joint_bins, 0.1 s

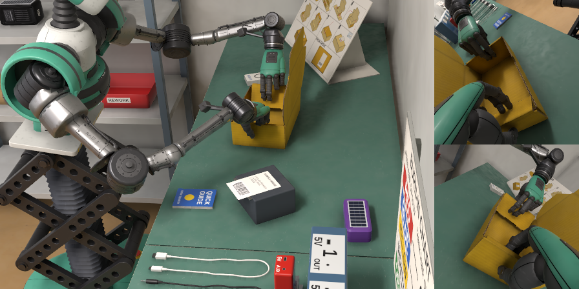R joints 57 24 -52 88 78 -59 -37, 536 44 48, 7 24 -97, 21 95 25, 5, tips 15 37 123, 23 56 124, 6 58 123, -10 43 57, -22 42 51. L joints 60 34 -27 66 78 -101 -78, 568 266 59, -1 7 -100, 6 100 7, 32, tips 15 -26 123, 24 -72 125, 6 -73 124, -10 -41 62, -21 -40 56. Torso joints 202. Base. Camera 708 -1508 982, -15 84 -53, 99 13 -8

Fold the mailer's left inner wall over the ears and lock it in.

128 128 128 128 128 128 128 0 128 128 128 128 128 128 128 128 128 128 128 128 128 128 128 128 128 125 132 123 129 131 82 128 128 128 128 128 128 128 128 128 128 128 128 128 128 128 128 128 128 128
